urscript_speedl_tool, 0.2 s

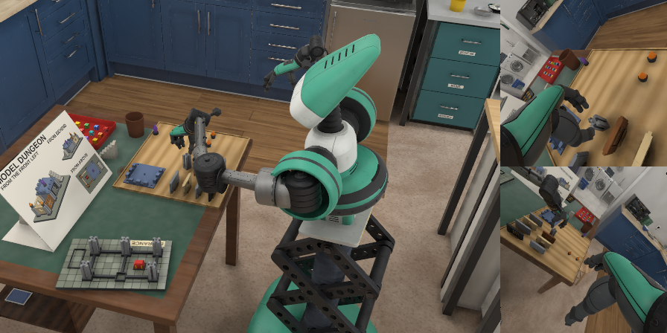R 155 940 1631, -1 100 0, -97 -1 23, 96, tips 15 -12 123, 21 106 124, 4 106 125, -13 107 122, -28 104 102. L -204 1151 1541, 0 100 -1, 71 -1 -70, 38, tips 15 -21 125, 24 -73 125, 7 -73 126, -10 -40 66, -21 -39 59. Base. Camera 1255, 2 62 78, 100 -4 0

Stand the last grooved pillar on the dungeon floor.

speedl(in_tool([0.000, 0.000, 0.000, 0.00, 0.00, 0.00]), a=5) # right
rq_move(0) # right
set_thumb([0.000, 0.000, 0.000]) # right
set_index([0.000, 0.000, 0.000]) # right
set_middle([0.000, 0.000, 0.000]) # right
set_ring([0.000, 0.000, 0.000]) # right
set_little([0.000, 0.000, 0.000]) # right
speedl(in_tool([0.004, 0.005, 0.045, 0.04, 0.02, 0.04]), a=5) # left
rq_move(155) # left
set_thumb([0.000, 0.000, 0.000]) # left
set_index([0.000, 0.000, 0.000]) # left
set_middle([0.000, 0.000, 0.000]) # left
set_ring([0.000, 0.000, 0.000]) # left
set_little([0.000, 0.000, 0.000]) # left
set_base([0.000, 0.000, 0.00])
